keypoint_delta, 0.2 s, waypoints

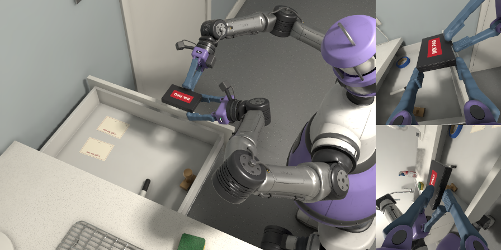R -21 964 920, -41 43 -81, 20 90 38, 20. L 6 990 853, -84 35 41, 44 0 90, 70. Camera 1212, -2 79 62, 100 2 0

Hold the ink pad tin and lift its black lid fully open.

R500501498498498501497498500 L500500500496500491504500509
